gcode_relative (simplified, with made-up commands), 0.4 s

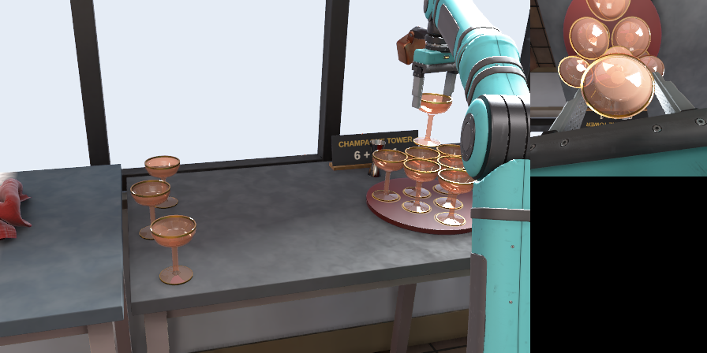R 639 -525 274, 0 0 -100, 16 99 0, 85. Camera -122 536 600, 74 -55 -39, -59 -80 1

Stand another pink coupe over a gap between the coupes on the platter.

G91 G1 X-5.0 Y-36.9 Z-6.4 A-0.1 B0.0 C-0.3 S79.7
